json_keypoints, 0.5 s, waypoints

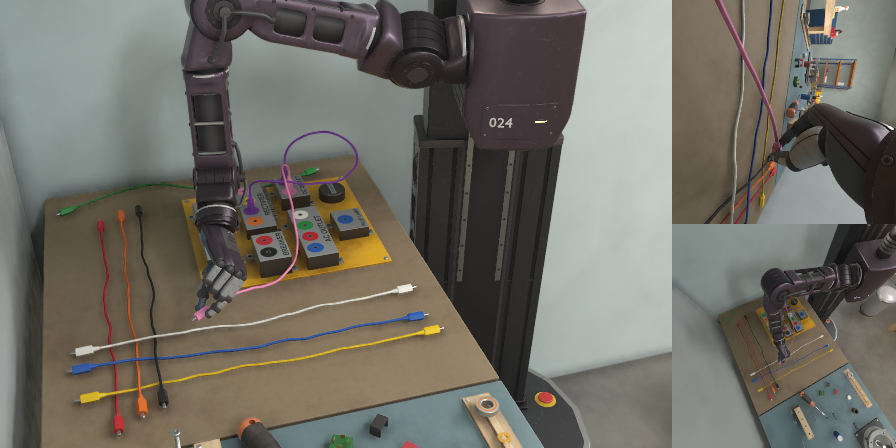R 326 -486 56, 53 -50 -68, 69 73 0, 1, tips 12 30 105, 13 50 106, 6 38 52, -8 36 47, -18 35 42. Base. Camera 1294 -310 829, -84 1 -55, 2 100 -1
{"arm": {"points": [262.1, -426.0, 137.8, 318.9, -494.0, 56.2, 333.3, -478.8, 56.2], "thumb": [12.0, 30.3, 104.5], "index": [12.9, 49.7, 106.3], "middle": [5.6, 37.9, 52.4], "ring": [-8.2, 36.1, 47.1], "little": [-18.2, 35.4, 42.5]}, "base": [0.0, 0.0, 0.000]}

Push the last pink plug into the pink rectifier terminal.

{"arm": {"points": [221.2, -453.1, 228.8, 272.6, -491.2, 126.8, 281.8, -473.4, 126.8], "thumb": [15.2, 55.6, 92.6], "index": [18.1, 24.0, 94.0], "middle": [5.6, 38.0, 52.4], "ring": [-8.3, 36.2, 47.1], "little": [-18.0, 35.5, 42.4]}, "base": [0.2, 0.0, 0.000]}
